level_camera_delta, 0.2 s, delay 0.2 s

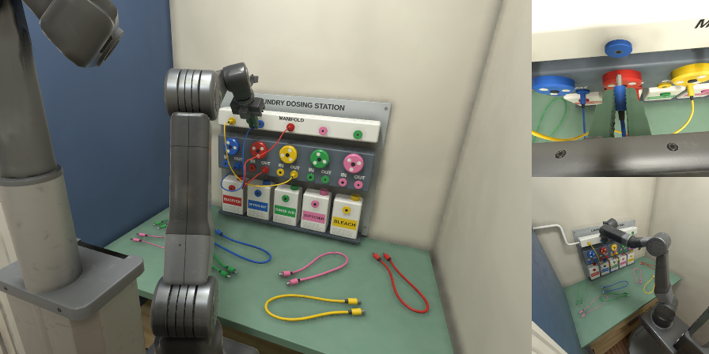R -37 206 1124, 23 77 59, 94 -1 -35, 11. Base. Camera 663, 1 35 94, 100 -4 0

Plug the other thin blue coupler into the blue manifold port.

R505499509499499501489 B500500500
